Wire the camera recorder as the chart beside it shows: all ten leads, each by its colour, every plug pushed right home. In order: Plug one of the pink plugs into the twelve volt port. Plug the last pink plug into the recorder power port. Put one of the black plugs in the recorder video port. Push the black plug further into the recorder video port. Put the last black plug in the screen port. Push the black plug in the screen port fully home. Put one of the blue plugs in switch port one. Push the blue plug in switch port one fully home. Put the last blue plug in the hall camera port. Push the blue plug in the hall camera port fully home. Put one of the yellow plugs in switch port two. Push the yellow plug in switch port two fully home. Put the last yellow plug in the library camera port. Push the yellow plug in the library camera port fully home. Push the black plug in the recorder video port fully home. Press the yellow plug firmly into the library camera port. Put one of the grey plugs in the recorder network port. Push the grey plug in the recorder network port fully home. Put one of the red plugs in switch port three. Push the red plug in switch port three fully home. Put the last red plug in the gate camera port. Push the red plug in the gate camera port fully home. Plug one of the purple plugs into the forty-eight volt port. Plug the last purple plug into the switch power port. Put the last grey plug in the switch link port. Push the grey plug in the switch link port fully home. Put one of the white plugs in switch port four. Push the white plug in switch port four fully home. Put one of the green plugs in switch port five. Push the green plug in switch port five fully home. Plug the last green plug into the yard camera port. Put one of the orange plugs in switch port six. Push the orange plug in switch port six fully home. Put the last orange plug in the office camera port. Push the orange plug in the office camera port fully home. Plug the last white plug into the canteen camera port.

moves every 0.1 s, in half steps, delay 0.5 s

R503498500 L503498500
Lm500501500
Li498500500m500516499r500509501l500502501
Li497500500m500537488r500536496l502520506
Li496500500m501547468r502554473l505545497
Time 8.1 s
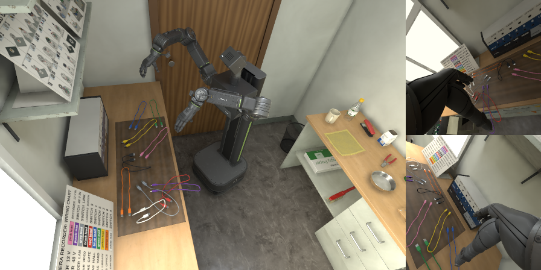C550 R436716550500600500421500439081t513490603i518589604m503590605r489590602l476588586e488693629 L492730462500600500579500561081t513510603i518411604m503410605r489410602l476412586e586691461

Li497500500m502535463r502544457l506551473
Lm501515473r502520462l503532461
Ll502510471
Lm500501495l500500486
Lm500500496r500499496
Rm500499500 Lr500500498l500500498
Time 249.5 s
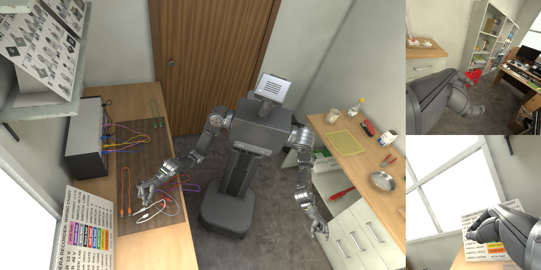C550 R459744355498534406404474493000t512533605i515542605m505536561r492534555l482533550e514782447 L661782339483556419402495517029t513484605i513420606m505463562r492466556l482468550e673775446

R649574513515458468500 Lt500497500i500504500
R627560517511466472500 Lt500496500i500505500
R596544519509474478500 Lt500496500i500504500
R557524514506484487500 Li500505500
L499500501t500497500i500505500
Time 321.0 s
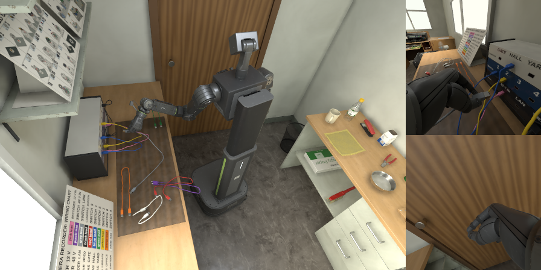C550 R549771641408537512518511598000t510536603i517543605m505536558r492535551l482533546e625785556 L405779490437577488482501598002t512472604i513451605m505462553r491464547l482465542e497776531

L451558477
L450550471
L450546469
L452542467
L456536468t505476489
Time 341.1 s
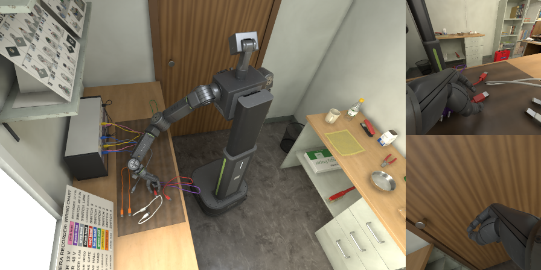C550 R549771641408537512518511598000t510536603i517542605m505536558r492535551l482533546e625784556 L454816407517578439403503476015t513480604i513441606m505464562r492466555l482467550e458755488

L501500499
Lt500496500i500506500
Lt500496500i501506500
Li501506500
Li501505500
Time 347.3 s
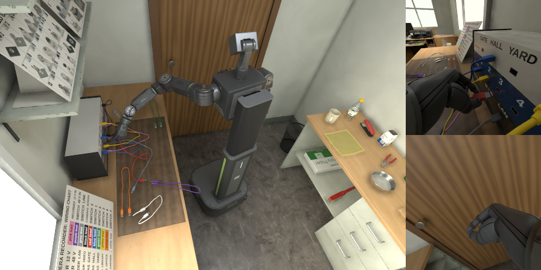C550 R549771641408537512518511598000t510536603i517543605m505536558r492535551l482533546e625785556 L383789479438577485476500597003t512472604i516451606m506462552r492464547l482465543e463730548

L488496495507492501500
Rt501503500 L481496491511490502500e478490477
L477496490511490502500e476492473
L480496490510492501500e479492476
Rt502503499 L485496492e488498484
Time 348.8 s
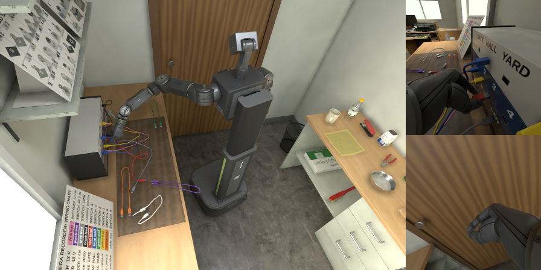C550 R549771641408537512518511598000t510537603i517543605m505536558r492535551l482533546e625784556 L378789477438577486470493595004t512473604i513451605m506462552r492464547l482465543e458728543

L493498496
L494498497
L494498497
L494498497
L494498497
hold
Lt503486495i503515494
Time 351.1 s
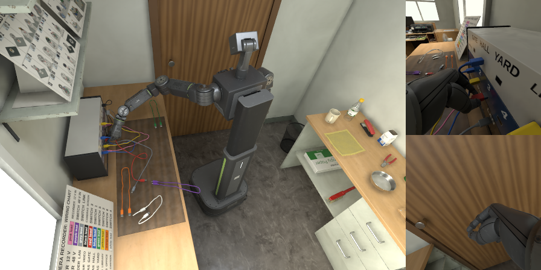C550 R550771641408537512518511598000t510536603i517543605m505536558r492535551l482533546e625784556 L375789477438578487472494596002t510471604i513452606m506462552r492464547l482465543e457730541

L499500499t507470485i507533481
L503498500t506472487i506530484
L504498498t505480492i504522490m500500502r500500501l500500501
Lt503495498i501506497m500501506r500501503l500501503
Lt502506500i499493499m500502507r500502507l500501504
Lt502507500i499492499m500501507r500501504
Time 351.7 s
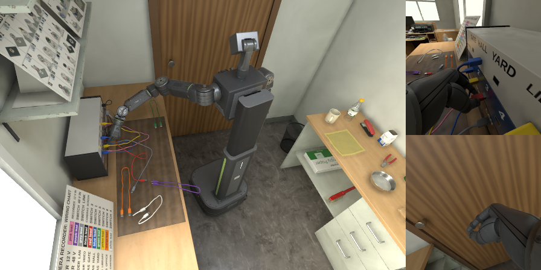C550 R550771641408537512518512598000t510536603i517543605m505536558r492535551l482533546e625784556 L375789477438578487472494596001t510471604i513451606m506462552r492464547l482465543e457730540

Lt502507501i500491500
Lt501504500i500493500m499499503r500500502l500500501
Rt502503500 Lt500501500l500500501
L503498500l500500501
L511498502r500500502l500500501
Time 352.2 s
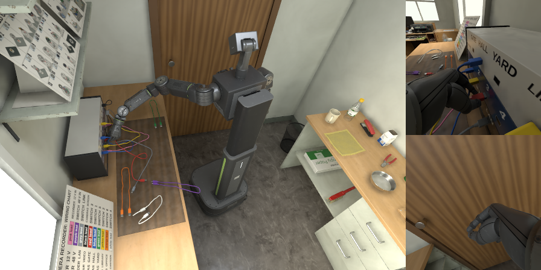C550 R549771641408537512518511598000t510536603i517543605m505536558r492535551l482533546e625784556 L375789477438578487472494596004t511473604i513450605m506464557r492465550l482466546e457730541

L520500505i500501501l500500501e506490514
L527502506
L527502506i500502500l501501502
L522502506l501501501
Li500502500
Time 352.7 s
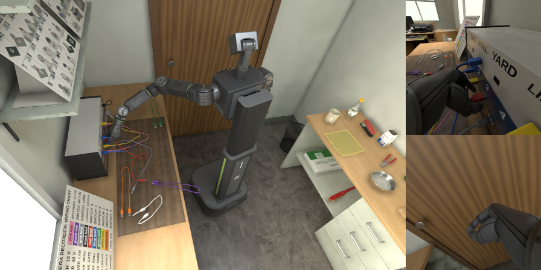C550 R549771641408537512518511598000t510537603i517543605m505536558r492535551l482533546e625784556 L375789477438578487472494596015t513479604i513440605m505463562r492466554l482466548e457729541

hold
Lt500499500i500502500
Lt500496501i500506500
hold
Lt500496500i500505500
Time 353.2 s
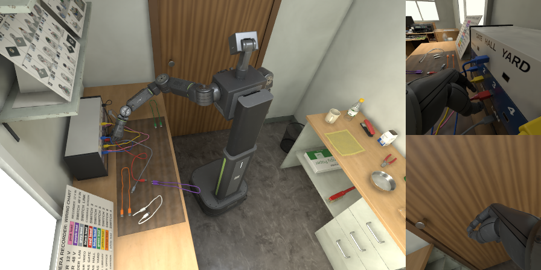C550 R549771641408537512518511598000t510537604i517543605m505536558r492535551l482533546e625784556 L379790478438578488473494596014t513479604i513441605m505463562r492466556l482467550e459728544

Lt499494500i500506500
Lt499494500i500506500
Lt500495500i501506500
Lt500494499i501506499
Rt501502499 Lt500494500i501506499
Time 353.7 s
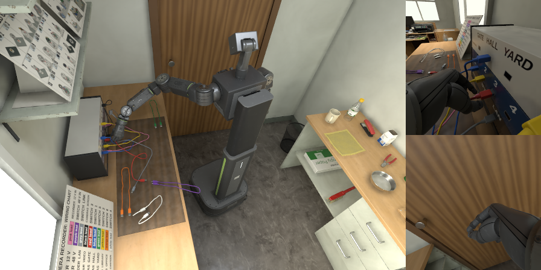C550 R549771641408537512518511598000t510537604i517543605m505536558r492535551l482533546e625784556 L379790478438578487473494596007t513475605i513447606m505463562r492466556l482467550e459728544

L497498500t500494500i501506499
L492498500t500494500
L486498501t500492499
L483498501t501490497i501509497r500500499
L483498501t503485495i503515494m501500497r500500497l500500498
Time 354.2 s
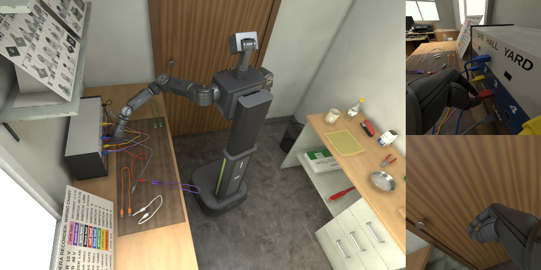C550 R549771641408537512518511598000t510537604i517543605m505536558r492535551l482533546e625784556 L379790478438578487473494596000t513469605i514454606m505463562r492466556l482467550e459728544

L483500501t504480493i504520492
L483502498l501500498
L483502498m500500497r500500498l501500498
Lr500500498
Lm500500497r500500498l500500498
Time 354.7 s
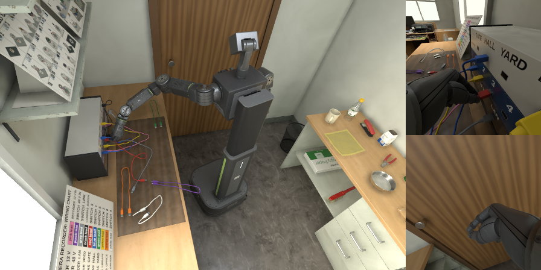C550 R550771641408537512518512598000t510537603i517543605m505536558r492535551l482533546e625784556 L378789479439578487472494596000t510463605i514455606m505463562r492466555l482467549e459729543

Lr500500498l500500498
Lm500500497r500500498
Lr500500498l500499498
Lr500500498
Lm500500498r500499498
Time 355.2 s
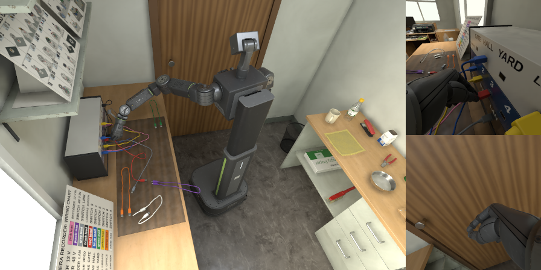C550 R550771641408537512518512598000t510537603i517543605m505536558r492535551l482533546e625784556 L378789479439578487472494596000t510462605i514455606m505462557r492466551l482467546e458729543

L487504496m500500498l500499499
L487504494m500500498
L484506491m500500498r499499499
L484506494
L486504501
Rt502503499 L486500504r500499499
L486500501
L486500498
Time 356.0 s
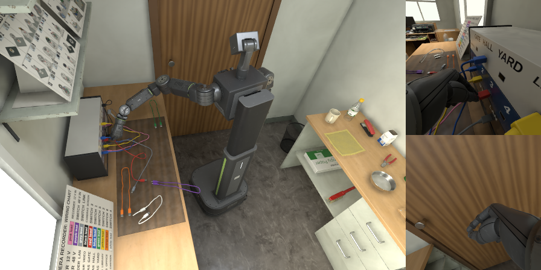C550 R550771641408537512518512598000t510537603i517543605m505536558r492535551l482533546e625784556 L377789478439578487472494596000t510462605i514455606m505461555r492465548l482465543e458729542

hold
L486502498
hold
hold
L490502499
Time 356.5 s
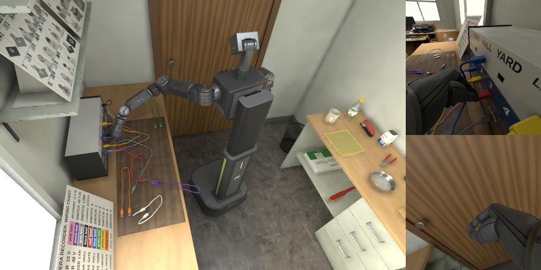C550 R550771641408537512518512598000t510537603i517543605m505536558r492535551l482533546e625784556 L377789478439578487472494596000t510461605i514455606m505461554r492464547l482465543e458730542

L496500499
L499500499
L500500500t504484494
Rt501502499 Lt504491497i502512495m500501500r500501501l500500501
L500498500t503506499i500498499m500501502r500501503l501501505
Lt503512500i499488500m500502507r500502507l500501504
Lt502516499i499488499m500500506r500501505l500501505
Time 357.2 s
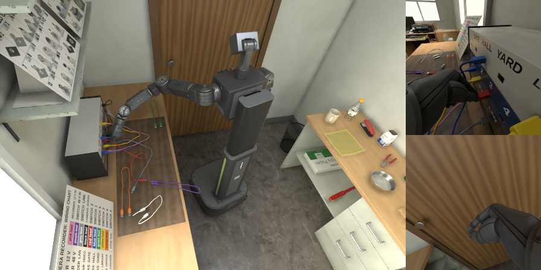C550 R550771641408537512518512598000t510537603i517543605m505536558r492535551l482533546e625784556 L377789478439578487472494596000t510461605i514455606m505461554r492464547l482465543e458730542

Lt502516499i499487499
Lt500509499i499491499m500500502r500500502l501501502
Lt500502500i500494499l500500501
L504498498i500497500r500500502l500500501
L506498500i500499501m500501501
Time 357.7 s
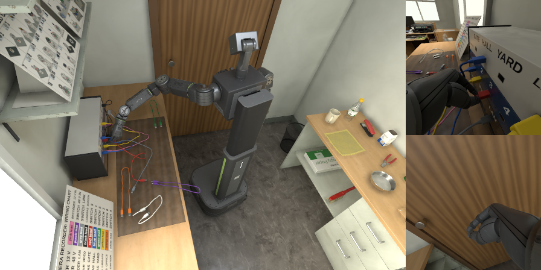C550 R549771641408537512518511598000t510537603i517543605m505536558r492535551l482533546e625784556 L377789478438578487472494596004t512472605i513448605m505463560r492466552l482466547e458729543

L508496500i500501501
L513490501i500502501
L517482502i500503500e505476515
L531462504i500503500
L544444508
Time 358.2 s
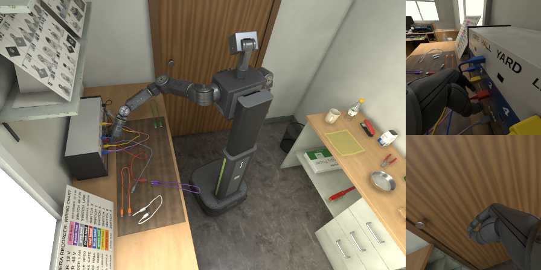C550 R549771641408537512518511598000t510537603i517543605m505536558r492535551l482533546e625784556 L377789478438578487472494596016t513479604i513438604m505463562r492466555l482467550e458729543

L559424510i500502500
L566416514
L560424511e529418542
L549440509e527438533
L530462503e518464519
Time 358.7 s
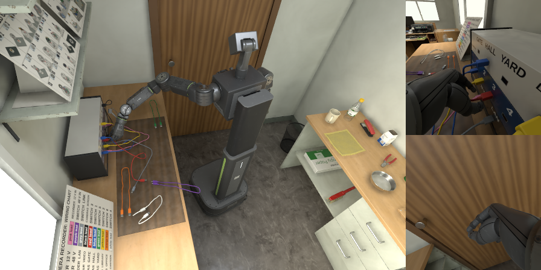C550 R549771641408537512518511598000t510537603i517543605m505536558r492535551l482533546e625784556 L381785479438578488473493596014t513479604i513442605m505464563r492466555l482467550e460723547

Rt502503500 Le512486511
L506492500500500500500
hold
hold
hold
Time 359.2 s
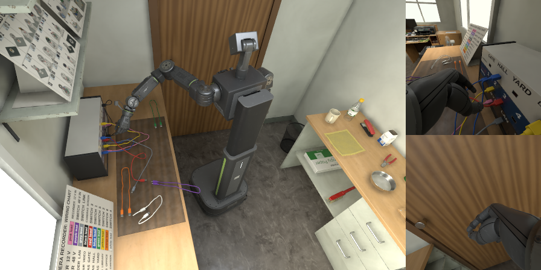C550 R550771641408537512518511598000t510537603i517543605m505536558r492535551l482533546e625784556 L391771481438578488473494596013t513479604i513443605m505464563r492466555l482467550e465708554

hold
L514498505
L530498514
L557496530
L580498545e562478548
L597508560e577478555
L604522570e585482555
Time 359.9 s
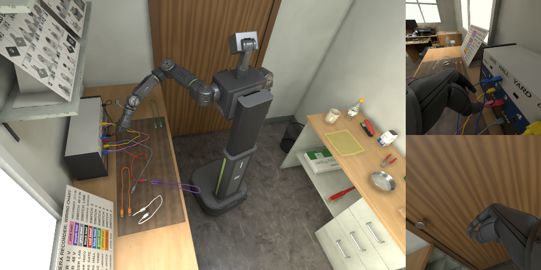C550 R549771641408537512518511598000t510537604i517543605m505536558r492535551l482533546e625784556 L392771481438578488473494596013t513479604i513443605m505464563r492466555l482467550e465708555

L603536574e588492552
L596544573e587504546
L578542562e573506536
L559534548e554506524
L535520526
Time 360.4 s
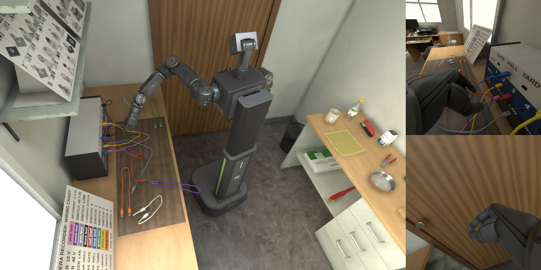C550 R549771641408537512518511598000t510537604i517543605m505536558r492535551l482533546e625785556 L402771487438577488473493596013t513479604i513443605m505464563r492466555l482467550e474704561

hold
L506504503
hold
hold
Rt502502499
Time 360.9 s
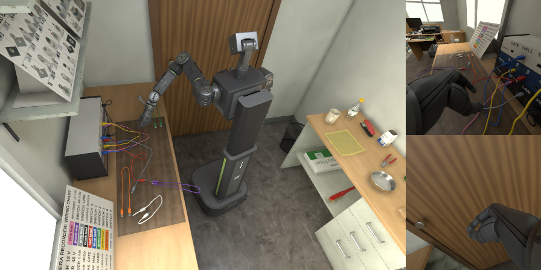C550 R550771641408537512518511598000t510537604i517543605m505536558r492535551l482533546e625785556 L420778501438577488473494596013t513479604i513443605m505464563r492466555l482467550e489704570

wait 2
Rt501502499 L501498496
L502498491499498499500
L503500481494496497500
L504500469490492493500
L505500453485488489500
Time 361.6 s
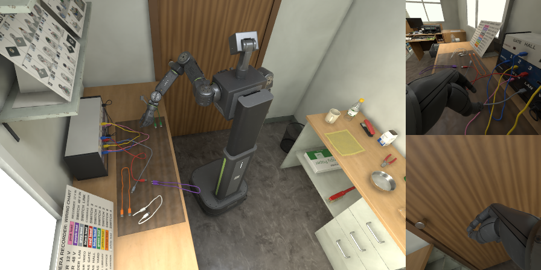C550 R550771641408537512518511598000t510537603i517543605m505536558r492535551l482533546e625784556 L422779503438578488473494596013t513479604i513443605m505464563r492466555l482467550e491704570

L505496440481484485500
L509492427475482483500e490572493
L511486419469478480500e492590490
L515476411465474479500e491602483
L518466408459470477500e490610475
L519454410455468475500e491620465
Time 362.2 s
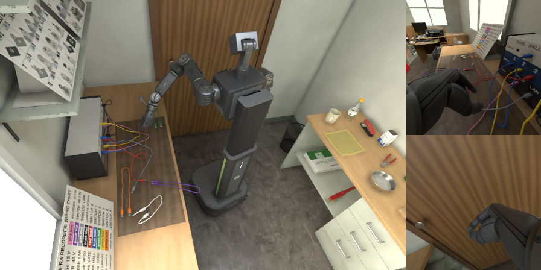C550 R550771641408537512518511598000t510537603i517543605m505536558r492535551l482533546e625784556 L422780499441579482469499595013t513479604i513443605m505464563r492466555l482467550e490707570

L522444415452464476500e495630455
L525436428448462477500e500636443
L527434443447462484500e509642430
L523454462460468502500e521642420
L513494477487482529500e535630419
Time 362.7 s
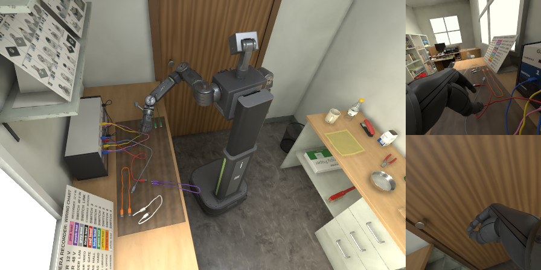C550 R550771641408537512518511598000t510537603i517543605m505536558r492535551l482533546e625784556 L425776480459579454455526585013t513479604i513443605m505464563r492466555l482467550e487728567

L495534490515500552500e544610427
L473558506536518565500e549590437
L454564521549532568500e552574442
L440560540556544569500e555566445
L431552562560552568500e558560442
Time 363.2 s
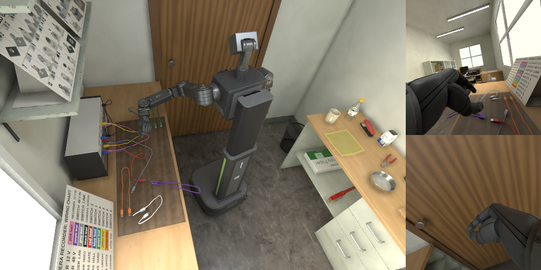C550 R549771641408537512518511598000t510537603i517543605m505536558r492535551l482533546e625785556 L431764467482562424440555559013t513479604i513443605m505464563r492466555l482467550e489755554

L429542584564560563500e562558440
L434532610568566559500e565554434
L445522633572572551500e566548433
L459508654576576547500e566542430
L478492671577580543500e566536430
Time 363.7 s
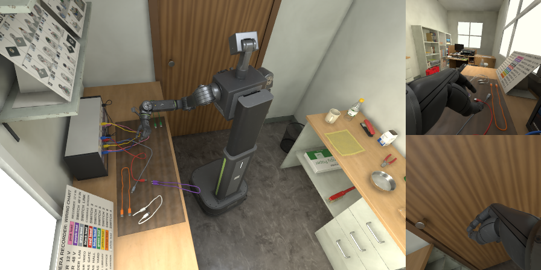C550 R549771641408537512518511598000t510537603i517543605m505536558r492535551l482533546e625785556 L422775470444564447436509577013t513479604i513443605m505464563r492466555l482467550e499771541

Rt502503499 L497468688577586540500e560532427
L517432714574596540500e548530420
L533382748562610548500e516528407
L544340763539614559500e468522395
L552322754511608569500e418514391
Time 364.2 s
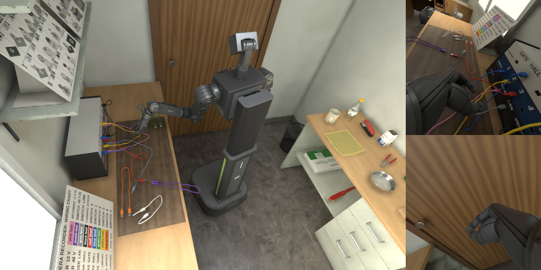C550 R549771641408537512518511598000t510537603i517543605m505536558r492535551l482533546e625785556 L410780493413550501476457587013t513479604i513443605m505464563r492466555l482467550e509779531

L566338732493596574500e385500391
L586376706480586573500e371484395
L609422684474580568500e371472398
L629468659471576560500e379460404
L639510630470572551500e388452410
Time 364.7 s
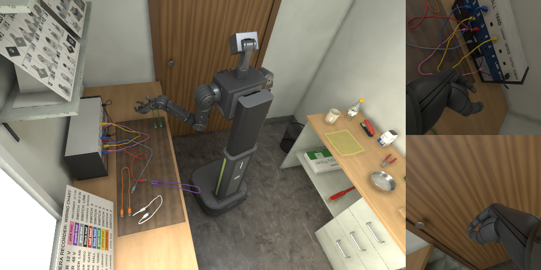C550 R550771641408537512518511598000t510537603i517543605m505536558r492535551l482533546e625785556 L413760545434505575550428549013t513479604i513443605m505464563r492466555l482467550e513785512

L640544602468568544500e398446419
L631568572468562536500e408442426
L620584546467556527500e417440436
L605590524469550523500e426440444
L591588507471544517500e437444454
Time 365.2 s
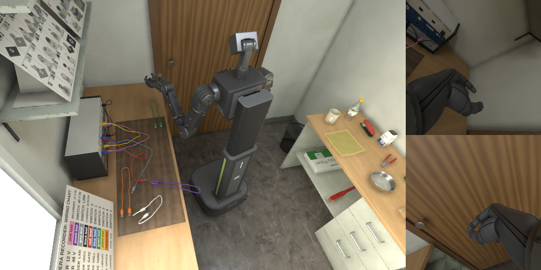C550 R549771641408537512518511598000t510537603i517543605m505536558r492535551l482533546e625784556 L433741585484500599593467515013t513479604i513443605m505464563r492466555l482467550e489780494

L575580495474536514500e446448462
L559568488478530510500e456456471
L543554488482522508500e463462478
Rt501502499 L529538489489516506500e475472486
L518522492493510505500
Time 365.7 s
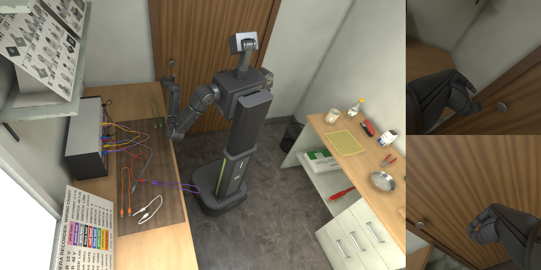C550 R549771641408537512518511598000t510537603i517543605m505536558r492535551l482533546e625785556 L459757598521523595597486482013t513479604i513443605m505464563r492466555l482467550e475770481

hold
hold
hold
hold
hold
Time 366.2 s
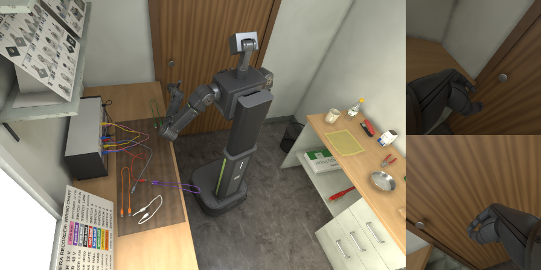C550 R549771641408537512518511598000t510537603i517543605m505536558r492535551l482533546e625785556 L470770596535536586594488467013t513479604i513443605m505464563r492466555l482467550e469764477

B500500503
B500500507
B500499512
B501499516
B501499520
B501499524
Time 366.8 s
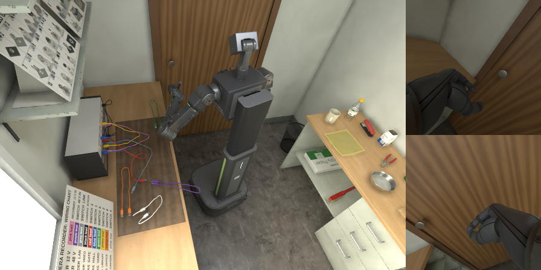C550 R549771641408537512518511598000t510537603i517543605m505536558r492535551l482533546e625785556 L471771596536537586593489466013t513479604i513443605m505464563r492466555l482467550e468763476

B500499528
Rt502503500 B501499532
B501499536
B501498540
B501498543
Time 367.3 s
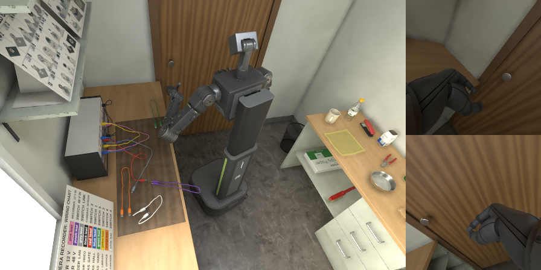C550 R544771640408537508513511598000t510537603i517543605m505536558r492535551l482533546e623785559 L467771591532537587595489470013t513479604i513443605m505464563r492466555l482467550e470763472

B501498547
B501498551
B502498554
B502498557
B502498561
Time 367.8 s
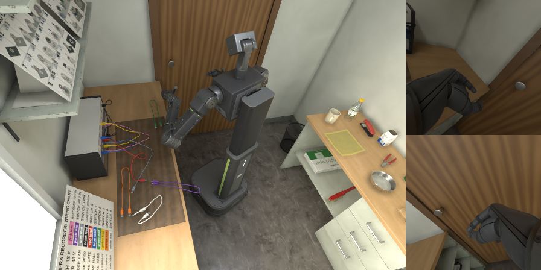C550 R526771635407537495500511599000t510537603i517543605m505536558r492535551l482533546e615785567 L457771577520537591598489483013t513479604i513443605m505464563r492466555l482467550e477763458

B502497564
B502497567
B502497570
B502497572
B502497574
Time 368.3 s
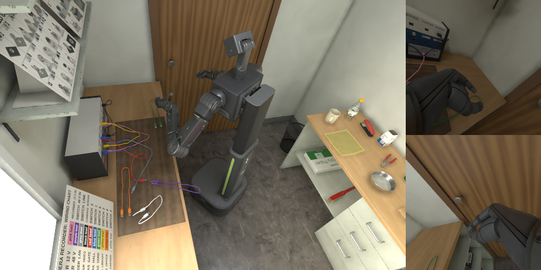C550 R503771625410537477480511597000t510537603i517543605m505536558r492535551l482533546e603785575 L447771554502537593599489503013t513479604i513443605m505464563r492466555l482467550e490763441

B502497577
B502497580
Rt502502499 B502497581
B502497583
B503497585
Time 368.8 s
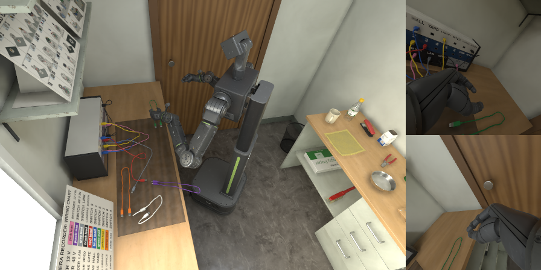C550 R480771608417537458459511590000t510537603i517543605m505536558r492535551l482533546e590785582 L441771527481537591596489525013t513479604i513443605m505464563r492466555l482467550e506763427

B503497586
Rt501502499 B503497587
B502496588
B502496590
B503496590
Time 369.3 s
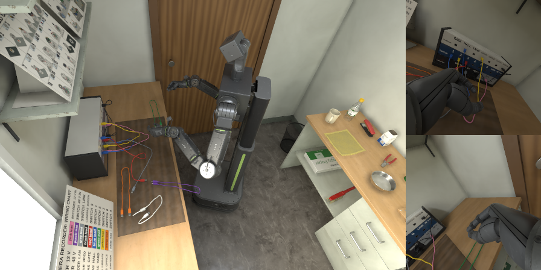C550 R454771576435537434432511573000t510537603i517543605m505536558r492535551l482533546e565785586 L443771486453537580583489554013t513479604i513443605m505464563r492466555l482467550e540763411

B503497591
B503497591
B502497591
B502496591
B503496591
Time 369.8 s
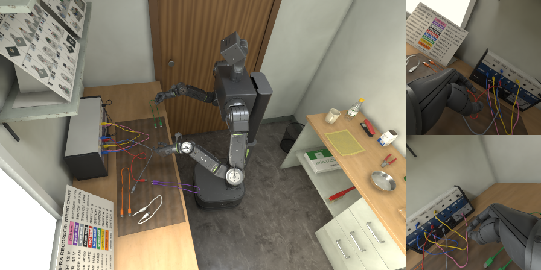C550 R440771537460537416413511547000t510537603i517543605m505536558r492535551l482533546e542785581 L458771448430537561562489578013t513479604i513443605m505464563r492466555l482467550e574763408

B503496590
B503497589
B502497589
B502497588
B502496587
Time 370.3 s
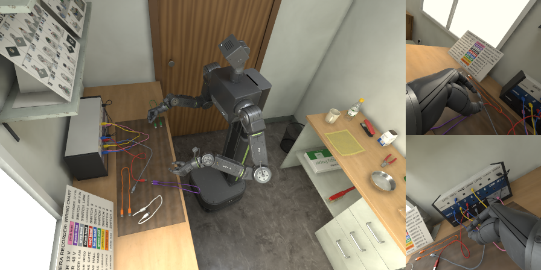C550 R439771494489537408402511516000t510537603i517543605m505536558r492535551l482533546e521785569 L485771416414537535533489594013t513479604i513443605m505464563r492466555l482467550e608763417

B503496585
B503497583
B503497581
Rt502503500 B502497580
B502497578
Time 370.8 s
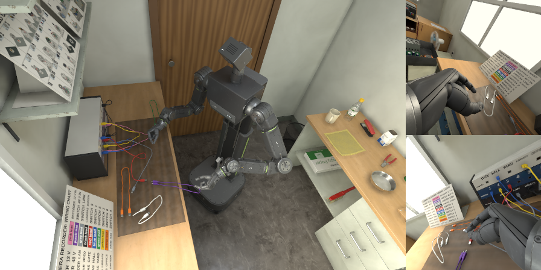C550 R450771458517537409402512487000t510537603i517543605m505536558r492535551l482533546e508785556 L517771396408537508504489599013t513479604i513443605m505464563r492466555l482467550e631763431

B502497576
B502497573
B502497570
B502497567
B502497565
